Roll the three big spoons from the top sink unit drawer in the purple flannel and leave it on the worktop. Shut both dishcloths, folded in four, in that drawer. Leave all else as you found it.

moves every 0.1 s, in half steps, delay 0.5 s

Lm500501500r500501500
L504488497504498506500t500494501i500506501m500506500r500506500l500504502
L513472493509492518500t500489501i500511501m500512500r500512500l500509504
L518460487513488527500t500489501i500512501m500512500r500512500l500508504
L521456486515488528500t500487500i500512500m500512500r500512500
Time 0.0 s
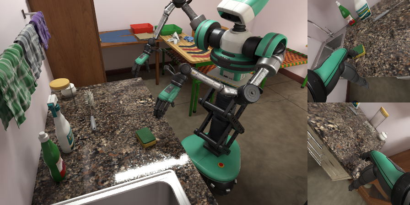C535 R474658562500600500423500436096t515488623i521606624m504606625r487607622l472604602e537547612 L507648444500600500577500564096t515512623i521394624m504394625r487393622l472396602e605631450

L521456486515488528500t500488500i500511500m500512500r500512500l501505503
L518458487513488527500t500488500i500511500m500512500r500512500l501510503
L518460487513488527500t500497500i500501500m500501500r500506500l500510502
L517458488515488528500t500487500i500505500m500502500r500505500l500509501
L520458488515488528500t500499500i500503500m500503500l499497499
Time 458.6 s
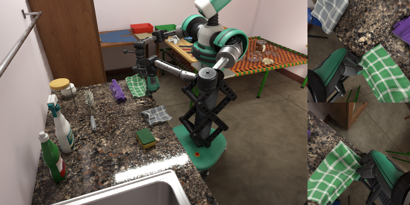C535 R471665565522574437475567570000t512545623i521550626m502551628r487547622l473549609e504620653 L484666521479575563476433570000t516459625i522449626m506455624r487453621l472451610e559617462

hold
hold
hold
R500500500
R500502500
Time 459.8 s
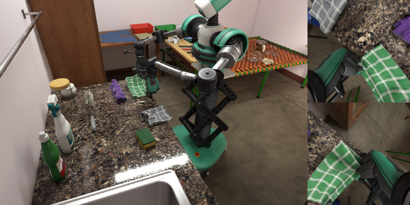C535 R471666565522574437475567570000t512545623i521550626m502551628r487547622l473549609e504620653 L484668521479575563475433570000t516459625i522449626m506455624r487453621l472451610e559618463

R500504500500502500500
R498504499
hold
R500502500
hold
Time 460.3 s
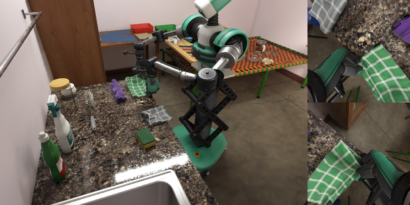C535 R471667565522574437475567570000t512545623i521550626m502551628r487547622l473549609e504620652 L484668521479575563475433570000t516459625i522449626m506455624r487453621l472451610e559618463

hold
hold
L502500501
L502502501
L500504500
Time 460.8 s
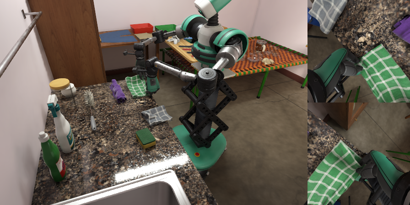C535 R470668564522574437476567570000t512545623i521550626m502551628r487547622l473549609e504621652 L484668521479575563475433570000t516459625i522449626m506455624r487453621l472451610e559618463

hold
L500502500
L501502498
L501504498
hold
L502504501
L500500500
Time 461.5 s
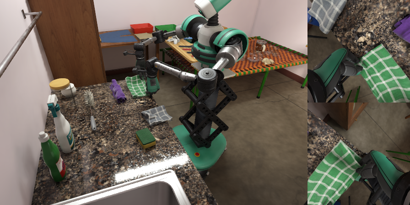C535 R470668565522574437476567570000t512545623i521550626m502551628r487547622l473549609e504621652 L484668521479575563475433570000t516459625i522449626m506455624r487453621l472451610e559618463

hold
hold
hold
hold
hold
R500500500
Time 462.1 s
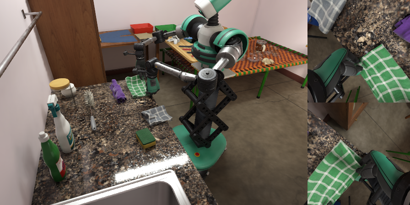C535 R471668565522574437476567570000t512545623i521550626m502551628r487547622l473549609e504621652 L484669521479575563476433570000t516459625i522449626m506455624r487453621l472451610e559618463

R500502500
hold
R500502500
R500504500
R500500500
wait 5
R504500502 L502500501
R505500503 L505500503
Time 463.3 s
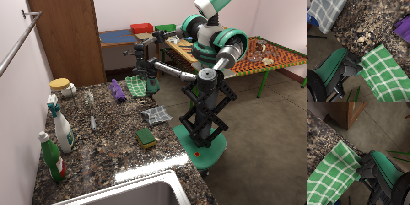C535 R470668564522575437476567570000t512545623i521550626m502551628r487547622l473549609e504621652 L484669521479575563476433570000t516459625i522449626m506455624r487453621l472451610e559618463

R507500504 L508500502
R507500504 L508500502
R507500504 L508500502
R505498503 L508500502
R506498501 L507500504
R508500502 L505500503
R505500503 L504500502
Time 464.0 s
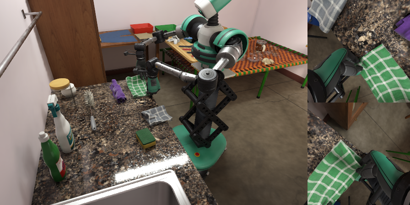C535 R472669565522574437476567570000t512545623i521550626m502551628r487547622l473549609e504621653 L485669522479575563476433570000t516459625i522449626m506455624r487453621l472451610e560618462

hold
hold
hold
hold
hold
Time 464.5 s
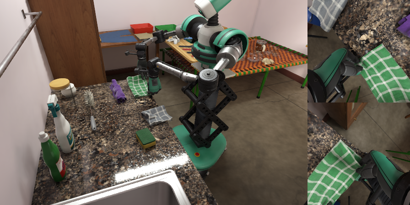C535 R473669565522575437476567570000t512545623i521550626m502551628r487547622l473549609e505621654 L487669522479575563476433570000t516459625i522449626m506455624r487453621l472451610e560618462

R500496500 L500498500
R498494499 L501494498
R498492499
R497492501 L500494500
R497492501 L500494500
R497492501 L500492500
R496494498 L501492498
R495494497500498500500 L501494498
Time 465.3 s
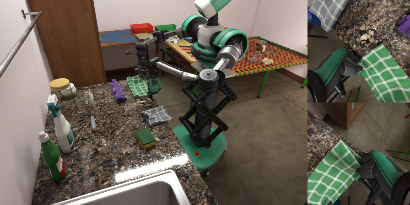C535 R473668565522574437476567570000t512545623i521550626m502551628r487547622l473549609e505621654 L487668522479575563475433570000t516459625i522449626m506455624r487453621l472451610e561618462

R494494499 L501494498
R494494499500500500500 L501494498
hold
hold
hold
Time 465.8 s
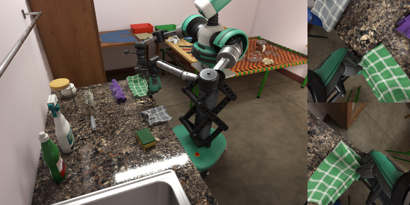C535 R472666565522574437476567570000t512545623i521550626m502551628r487547622l473549609e505620654 L487667522479575563475433570000t516459625i522449626m506455624r487453621l472451610e560618462

hold
hold
L499500497
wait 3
Rt507531483i497479490m503487492r500501500l499502500 Lt504465481i497521490m499507496r500498501l500498500
Rt505513493i499493496m502498495r500508500l499505500 Lt502483492i499504498m499496500r500491501l499492501
Rt503491500i499510500m501511499r499515500l499515500 Lt500505498i499491499m498484501r500488501l499481501
